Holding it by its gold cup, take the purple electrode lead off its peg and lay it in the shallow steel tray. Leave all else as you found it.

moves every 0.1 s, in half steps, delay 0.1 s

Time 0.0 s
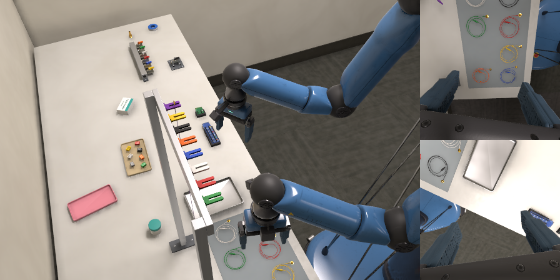C549 R505742468496600499415497553094e583708465 L520742372499600500599501512094e595709361

hold
B500499500
B498495500
B496489500
B494483500
B493478500
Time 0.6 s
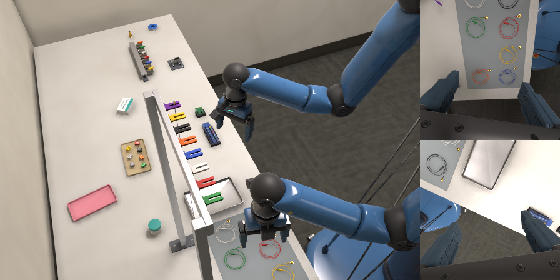C549 R505742470496600499415497553094e584708468 L520742374499600501599500512094e596709363

R501500506 B492474500
B490469500
B488465500
B487462500
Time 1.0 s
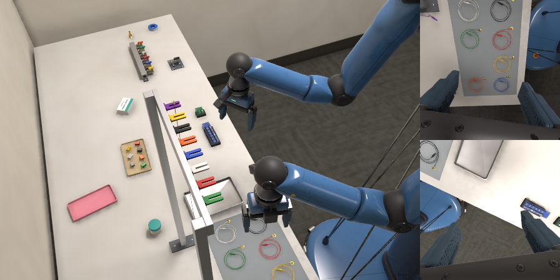C549 R508742482496600499415497553094e587708479 L523742386499600501599501512094e599709375

B486459500
B485455500
B484452500
B484451500
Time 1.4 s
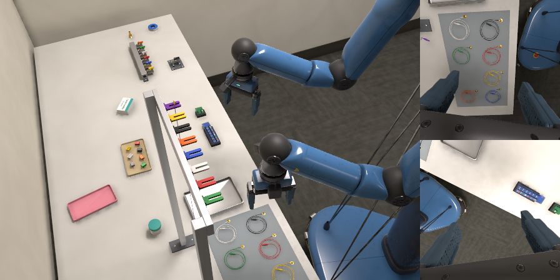C549 R513742501496600499415497553094e591708498 L528742405499600501599501512094e603709393

B484450500
B484450500
B483450500
B483450500
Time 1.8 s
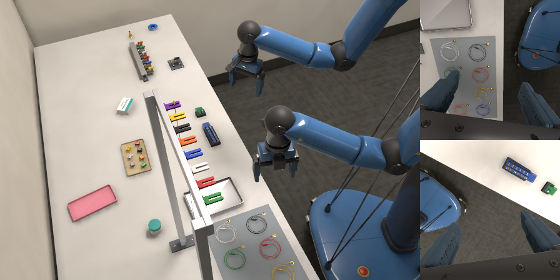C549 R518742524496600499415497553094e596708520 L533742428499600500599501512094e608709416

B484451500
B485453500
B485455500
B486458500
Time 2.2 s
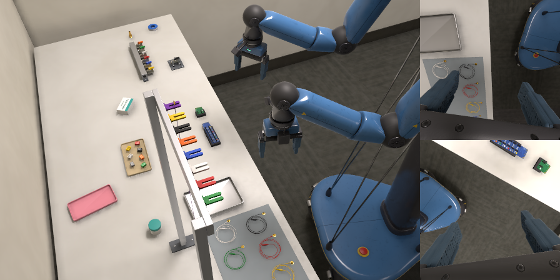C549 R523742546496600499415497553094e602708542 L539742450499600500599501512094e614709438

B487462500
B488465500
B490469500
B492474500
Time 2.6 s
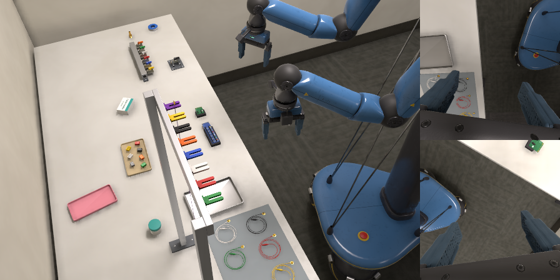C549 R528742564496600499415497553094e606708560 L543742468499600500599501512094e618709456

B493479500
B494484500
B496489500
hold
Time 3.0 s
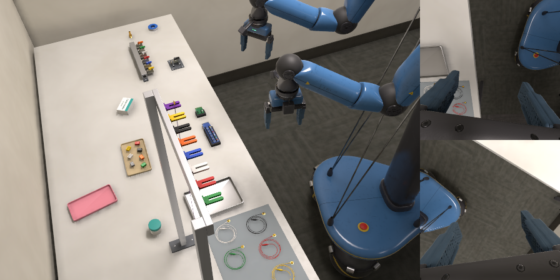C549 R530742574496600499415497553094e609708570 L545742478499600500599501512094e621709466

hold
hold
hold
hold
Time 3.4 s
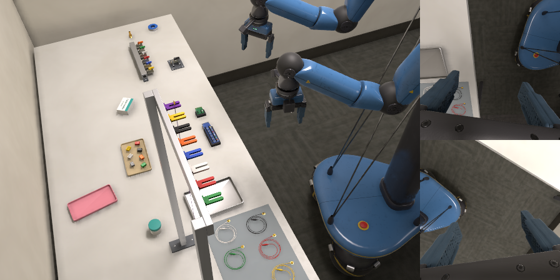C549 R531742575496600499415497553094e609708571 L546742479499600501599501512094e621709467

hold
hold
hold
hold
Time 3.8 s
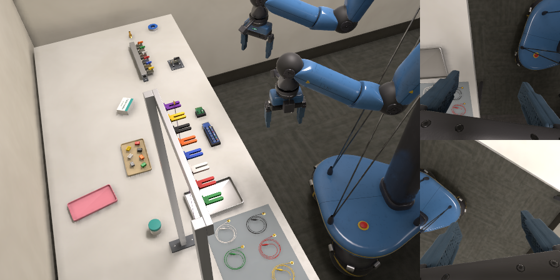C549 R530742575496600499415497553094e609708571 L546742479499600500599501512094e621709467

L496498498500498500495
L477486493502492503500
L457472487506486506486
L434458477507480508500
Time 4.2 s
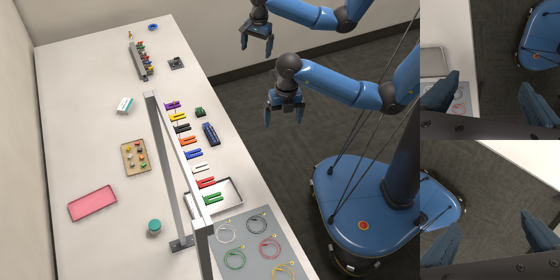C549 R530742574496600499415497553094e609708571 L544741478498600501599501514094e619708467

L420448469508474509490
L416440462511472510500
L420438457511472510491
L425434454509472511500
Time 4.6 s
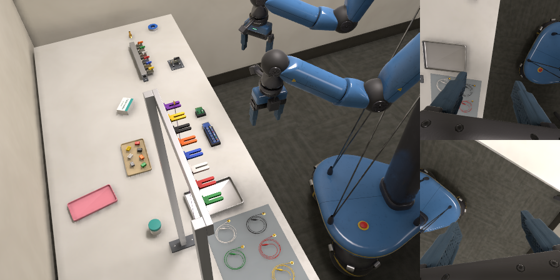C549 R530742575496600499415497553094e609708571 L527730472491599507594506532072e606703464

L429430452509472511492
L434428449509472511500
L436428445508474509491
L440426443510474508500
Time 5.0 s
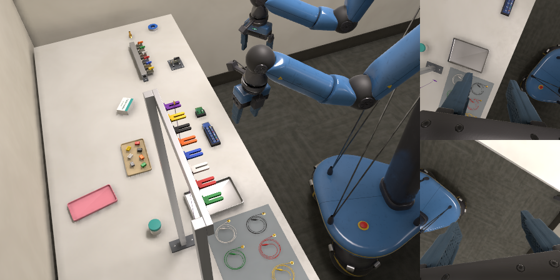C549 R530742575496600499415497553094e609708571 L511715461482598511585510552055e593694459

L446424442511474510492
L451422439509476511500
L457420437508476509492
L462418437508476509500
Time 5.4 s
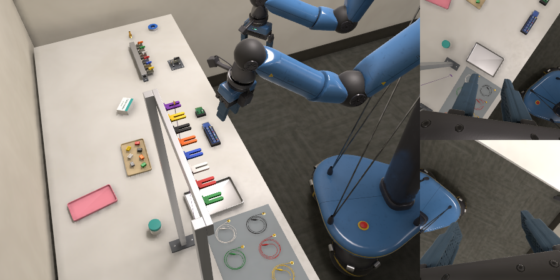C549 R530742575496600499415497553094e609708571 L497696446472595514571510570031e581680449

L463418436509476511493
L468416435509478511500
L473416432508478509492
L478414434508478509500
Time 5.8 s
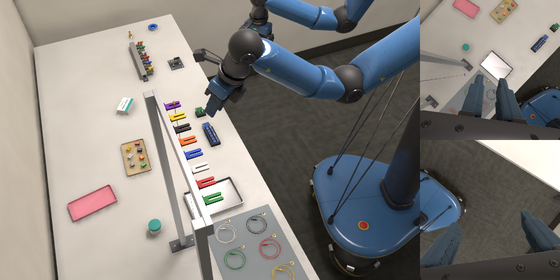C549 R530742575496600499415497553094e609708571 L490681434464592515558510581023e576671442

L481414434508478509500
L486412434511478510500
L492410432511478510500
L497410434508478509500
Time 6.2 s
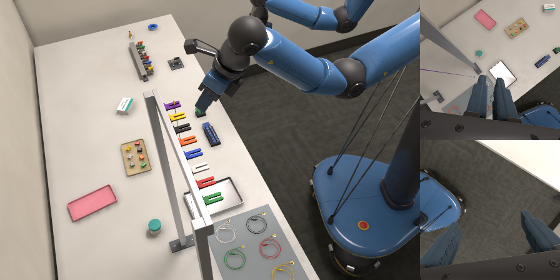C549 R530742575496600499415497553094e609708571 L486662419455588515543507590015e572658433

L500412434508478509500
L502412438508480509500
L506412440508482509500
L508424448507484508500
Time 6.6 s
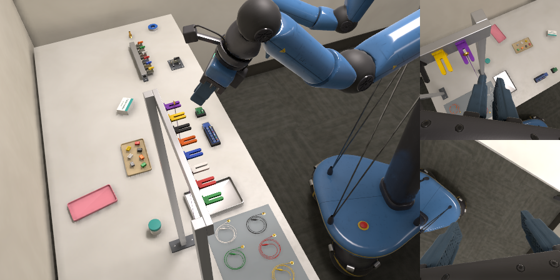C549 R530742575496600499415497553094e609708571 L485642405447584513527503596015e571645424

L508444463504488507500
L505470481503492505500
L501490495
hold
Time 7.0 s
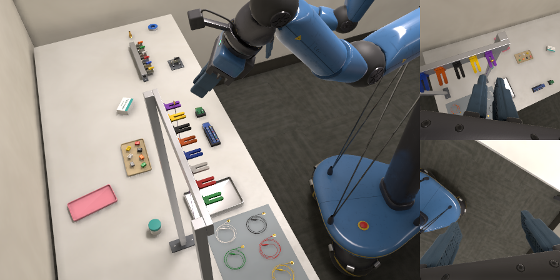C549 R531742574496600499415497553094e609708571 L487630396442581511518500598015e572637418

hold
L490508503498500497500
L483516506498500492500
L475520508498500489500
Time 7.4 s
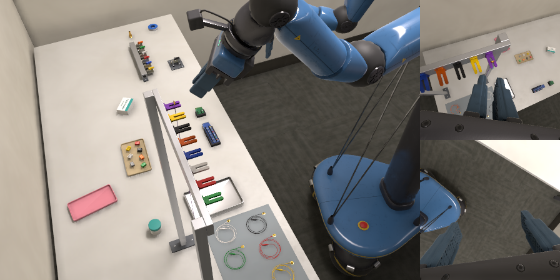C549 R530742575496600499415497553094e609708571 L486630396443581510518500598015e571636419

L469522510498500489500
L470522509497500490500
L476518507498500492500
L488510503498500497500
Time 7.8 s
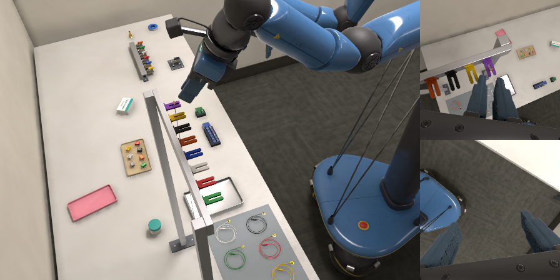C549 R530742575496600499415497553094e609708571 L479636398450586509518500598015e568628423

hold
hold
hold
L488502500
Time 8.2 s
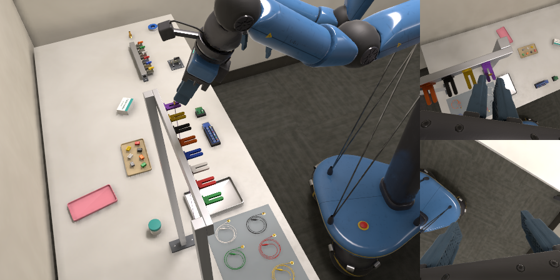C549 R530742575496600499415497553094e609708571 L478637398451587508518500598015e568628423

L474506504
L473506505
L477508505501500502500
L484508505
